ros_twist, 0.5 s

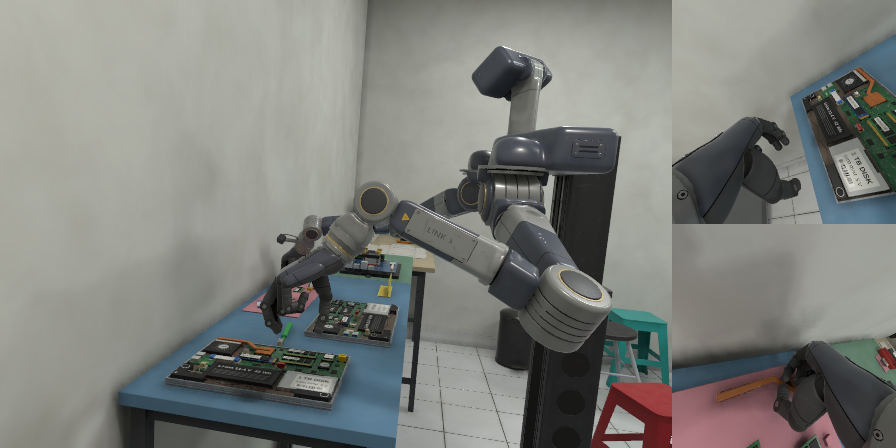R 683 -414 9, 0 0 -100, 70 -71 0, 0, tips 17 35 106, 19 54 108, 6 43 72, -10 40 64, -21 39 58. L 434 426 152, 0 0 -100, -98 -20 0, 52, tips 15 -13 124, 24 -80 125, 7 -80 125, -10 -40 66, -22 -39 60. Base. Camera 260 1132 404, 17 -98 -11, -98 -18 7

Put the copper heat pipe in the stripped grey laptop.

right_twist: {linear: {x: -0.001, y: 0.001, z: 0.066}, angular: {x: 0.00, y: 0.00, z: 0.00}}
right_gripper: {position: 0.000}
right_thumb: {thumb_x: 0.000, thumb_y: 0.000, thumb_z: 0.000}
right_index: {index_x: 0.001, index_y: -0.003, index_z: -0.001}
right_middle: {middle_x: 0.000, middle_y: 0.000, middle_z: -0.009}
right_ring: {ring_x: 0.000, ring_y: 0.000, ring_z: -0.009}
right_little: {little_x: -0.001, little_y: 0.001, little_z: -0.004}
left_twist: {linear: {x: 0.000, y: 0.000, z: 0.000}, angular: {x: 0.00, y: 0.00, z: 0.00}}
left_gripper: {position: 0.052}
left_thumb: {thumb_x: 0.000, thumb_y: 0.000, thumb_z: 0.000}
left_index: {index_x: 0.000, index_y: 0.000, index_z: 0.000}
left_middle: {middle_x: 0.000, middle_y: 0.000, middle_z: 0.000}
left_ring: {ring_x: 0.000, ring_y: 0.000, ring_z: 0.000}
left_little: {little_x: 0.000, little_y: 0.000, little_z: 0.000}
cmd_vel: {linear: {x: 0.000, y: 0.000}, angular: {z: 0.000}}
